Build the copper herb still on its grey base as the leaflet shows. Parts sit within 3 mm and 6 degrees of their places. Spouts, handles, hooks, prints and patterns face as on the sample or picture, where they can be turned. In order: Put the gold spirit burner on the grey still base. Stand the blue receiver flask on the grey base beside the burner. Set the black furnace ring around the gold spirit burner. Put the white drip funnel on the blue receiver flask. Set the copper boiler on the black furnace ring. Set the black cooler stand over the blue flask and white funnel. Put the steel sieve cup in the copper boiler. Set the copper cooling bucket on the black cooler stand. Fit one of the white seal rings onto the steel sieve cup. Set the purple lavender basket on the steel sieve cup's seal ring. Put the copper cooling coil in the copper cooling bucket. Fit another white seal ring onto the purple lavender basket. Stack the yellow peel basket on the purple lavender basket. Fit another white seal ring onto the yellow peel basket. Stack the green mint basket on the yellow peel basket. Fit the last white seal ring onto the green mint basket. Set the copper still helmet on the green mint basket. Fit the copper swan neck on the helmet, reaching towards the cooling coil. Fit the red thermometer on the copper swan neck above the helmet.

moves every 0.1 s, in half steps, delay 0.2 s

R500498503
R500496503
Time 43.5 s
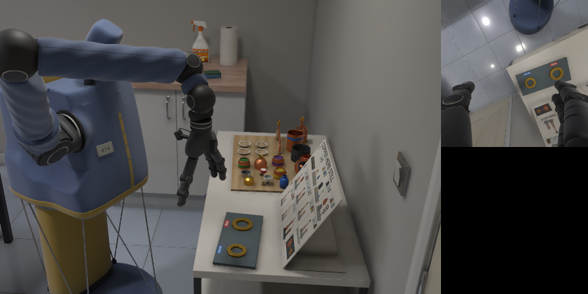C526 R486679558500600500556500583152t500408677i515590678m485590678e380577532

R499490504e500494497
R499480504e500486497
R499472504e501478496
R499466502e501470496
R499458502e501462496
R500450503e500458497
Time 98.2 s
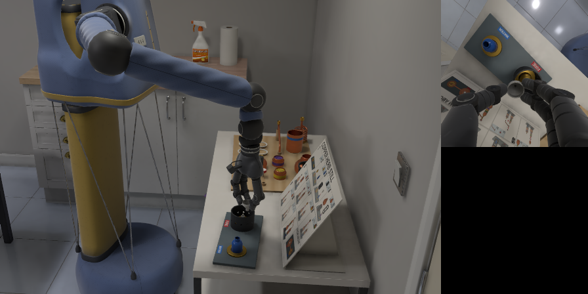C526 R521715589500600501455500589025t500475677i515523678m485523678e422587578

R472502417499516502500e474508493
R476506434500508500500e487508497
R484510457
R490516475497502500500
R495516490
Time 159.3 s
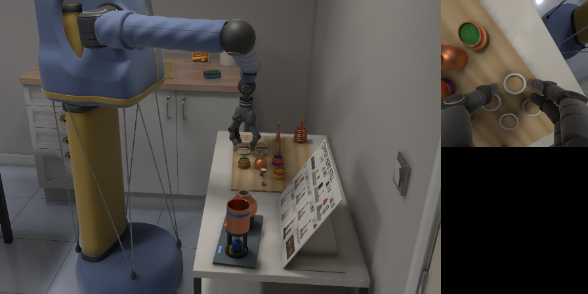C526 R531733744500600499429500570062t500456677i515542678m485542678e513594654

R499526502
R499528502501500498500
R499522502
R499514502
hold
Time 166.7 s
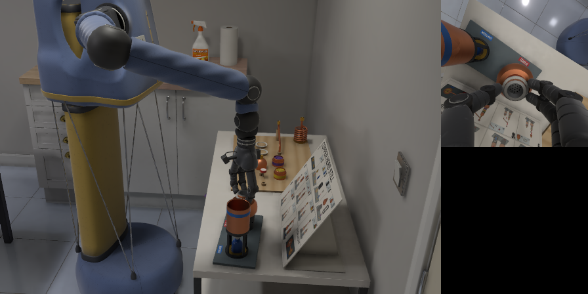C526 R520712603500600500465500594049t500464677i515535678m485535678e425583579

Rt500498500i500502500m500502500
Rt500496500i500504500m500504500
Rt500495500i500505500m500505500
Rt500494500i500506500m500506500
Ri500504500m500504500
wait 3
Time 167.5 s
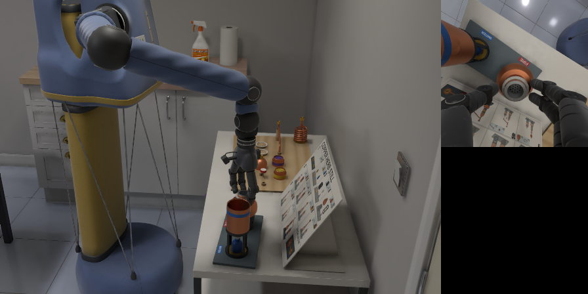C526 R520713603500600500465500594062t500457677i515542678m485542678e425583579

hold
R497486503
R499470504
R504450514
R512436532
R521450564e535478515
R533474590500502500500e558482522
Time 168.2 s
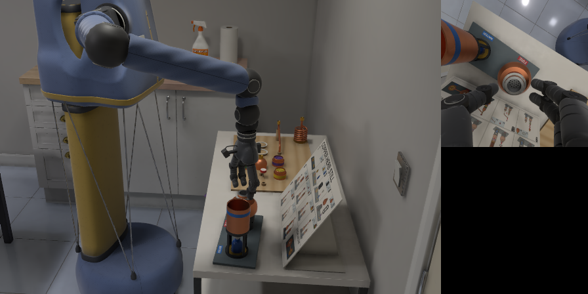C526 R522704606501600500465500594062t500457677i515542678m485542678e424580579

R538498602e573496526
R539512604500502500500e578506529
R537518604502502501500e576510529
R535518603e577510533
R535520603500502500500e577512536
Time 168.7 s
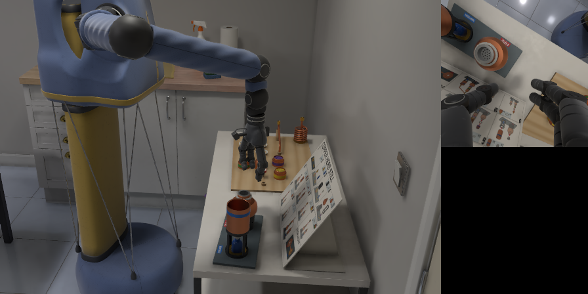C526 R532703631500600500467500594062t500457677i515542678m485542678e442578587

R535520603500504500500e576514538
R538520602e578518542
R539520601501502498500e578516547
R538522602501502498500
R535518603500502500500
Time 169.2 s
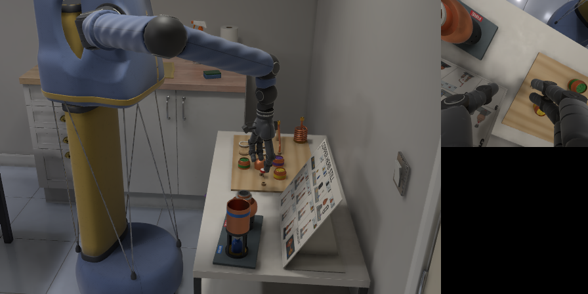C526 R542710657500600500469500595062t500457677i515542678m485542678e464580598

R535518603500502500500
R538520602501504498500e572524558
R538522602e571524562
R535520603500502500500e570524566
R535520603500502500500e567528569
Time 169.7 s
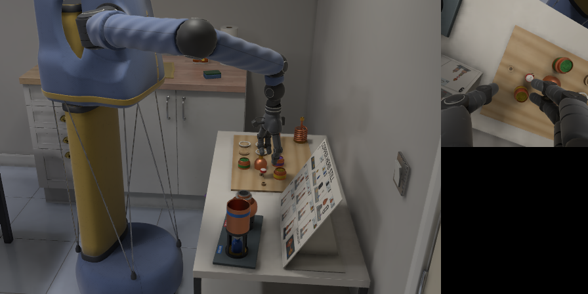C526 R553716684500600500471500596062t500457677i515542678m485542678e485585615

R536520601e563526571
R536524598500502497500e560526574
R533530593
R526532573
R519530551
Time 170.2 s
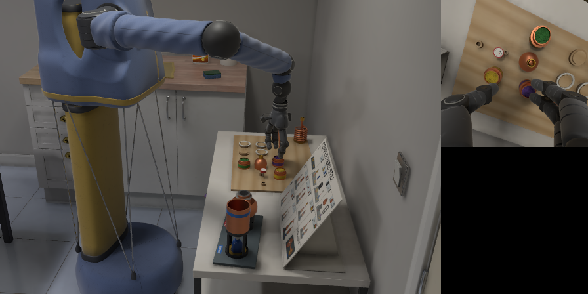C526 R563723710500600499473500596062t500457677i515542678m485542678e502592635

R507524528
R501512511
R497504503
R499500502
hold
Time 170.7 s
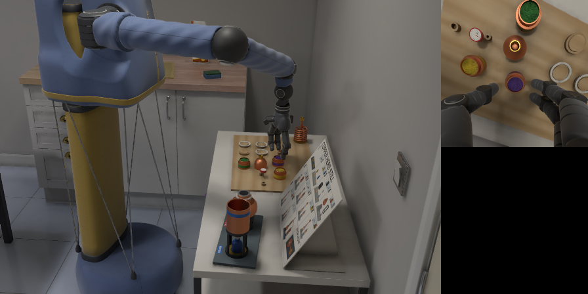C526 R565729717500600500473500596062t500457677i515542678m485542678e506596641

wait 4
R499504502
R497514503
R497528503
R500536503e506524508
R502534501
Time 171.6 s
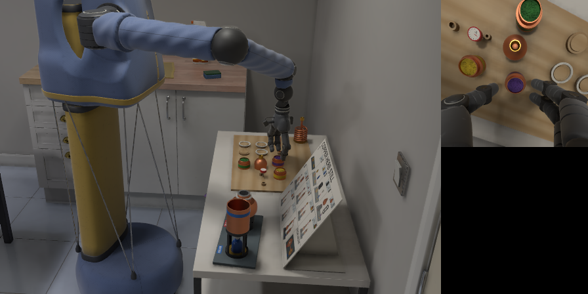C526 R565731717500600500473500596062t500457677i515542678m485542678e507599641

R499526502
R496518502
R499508502500500500500
hold
R499498504
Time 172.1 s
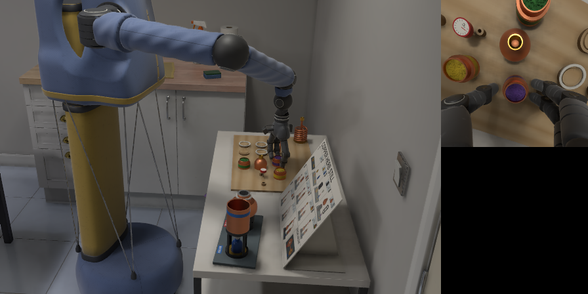C526 R565739717500600500473500596062t500457677i515542678m485542678e507603642

hold
hold
R499498502t500504500i500496500m500496500
Rt500505500i500495500m500495500
Rt500505500i500495500m500495500
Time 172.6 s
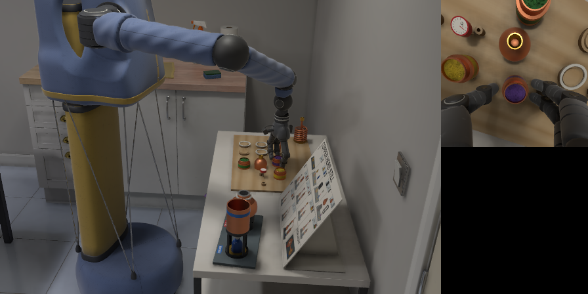C526 R565739717500600500473500596061t500457677i515541678m485541678e507603642

Rt500505500i500495500m500495500
Rt500505500i500495500m500495500
Rt500505500i500495500m500495500
Rt500505500i500495500m500495500
Rt500501500i500499500m500495500
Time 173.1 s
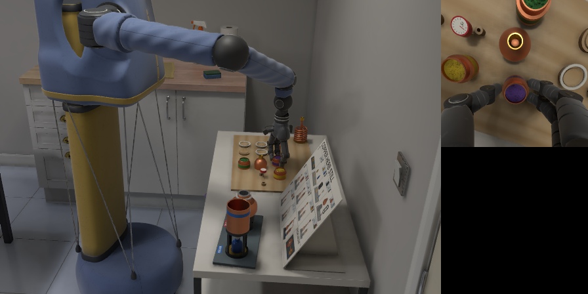C526 R565739717500600500473500596046t500465677i515534678m485534678e507603642

Rt500503499i500498499m500498499
Rt500509497i500494498m500495498
Rt500515496i500490498m500491498
Rt500515496i500490498m500490498
Ri500489498
Rm500489497
hold
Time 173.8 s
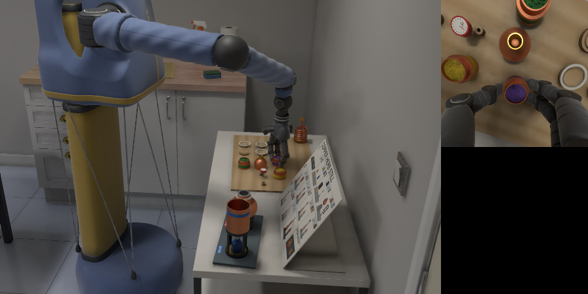C526 R565739717500600500473500596042t500468676i515533678m485532678e507603642

hold
R499486502
R499472502
R497448495
R490430484
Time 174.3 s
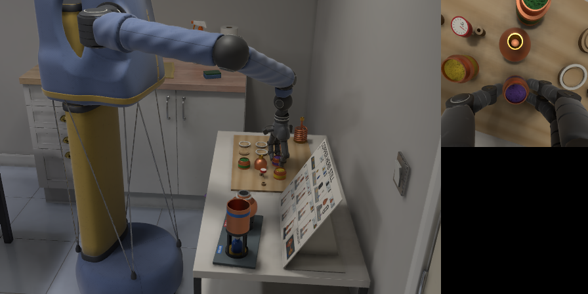C526 R565738717500600500473500596042t500468676i515533678m485532678e507602642

R482420460
R475422438e458446442
R466438417e449454434
R463454409e441470427
R461468405e436478425
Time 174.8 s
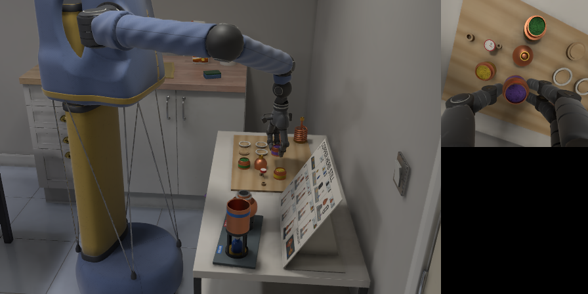C526 R561720706501600500473500596042t500468676i515533678m485532678e498589628

R460476403e433480428
R461476402
R461476402
R459478401
R459476401e425484443
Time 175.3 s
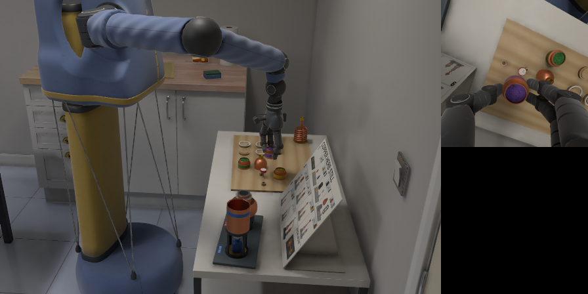C526 R551712680500600500473500596042t500468676i515533678m485532678e479583609

R459474401e426482448
R460476403e423488448
R461476402e422494450
R459476401500502503500e425496455
R461474402e421492457
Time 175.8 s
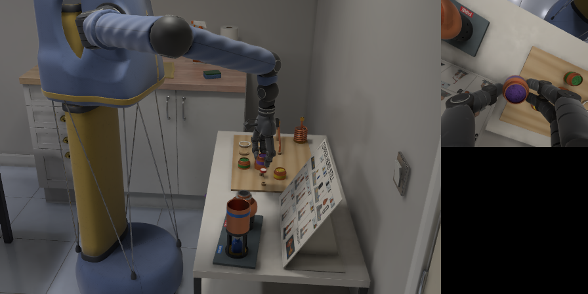C526 R540707653500600500473500596042t500468676i515533678m485532678e457579594

R461476402e424494462
R461476402e424498465
R461476402e424498468
R460480403e429502472
R463482406e432502475
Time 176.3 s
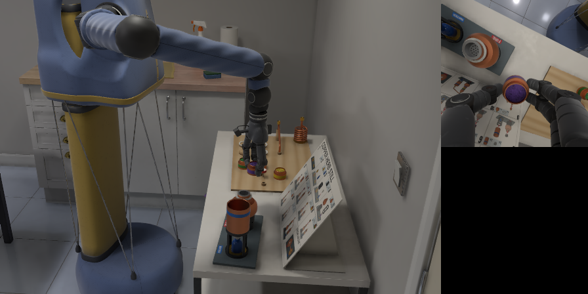C526 R529701626499600501474499596042t500468676i515533678m485532678e436578584

R466492420e449506482
R475502441e465506488
R486512464
R492518482
R494518495
